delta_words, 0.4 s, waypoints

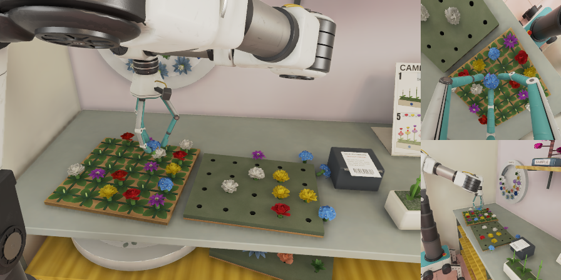R -150 472 756, 0 100 -1, -98 -1 -19, 39, tips 0 -26 199, 23 12 199, -22 13 200. Base. Camera 604, 0 52 86, 100 -1 0

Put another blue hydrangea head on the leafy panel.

R left 54 up 1 away 84 tipaway 1 close 4t500501500i498499499m502499499 B500500500
